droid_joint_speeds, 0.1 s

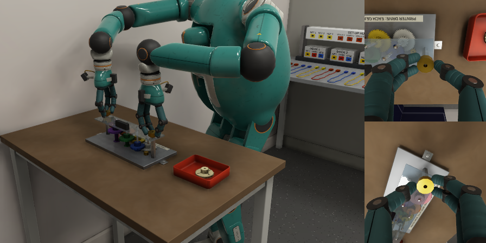R joints 94 22 -81 69 88 -80 -166, 504 26 100, -1 0 -100, -61 -79 1, 23, tips 0 -22 146, 12 18 146, -12 17 147. L joints 55 65 -46 112 -104 92 164, 419 268 101, -1 0 -100, -35 94 0, 22, tips 0 22 146, 12 -16 147, -12 -18 147. Torso joints 472. Base. Camera 741 1223 506, -38 -86 -35, -92 40 0

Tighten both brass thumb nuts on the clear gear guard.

[0.00, 0.01, 0.00, 0.01, 0.00, 0.00, 0.00, 0.96, 0.000, 0.113, -0.027, 0.000, -0.081, -0.020, 0.000, -0.024, -0.016, 0.00, 0.00, 0.00, 0.00, 0.00, 0.00, 0.01, 0.96, 0.000, -0.101, -0.027, 0.000, 0.090, -0.027, 0.000, 0.015, -0.018, 0.000, 0.000, 0.000, 0.00]
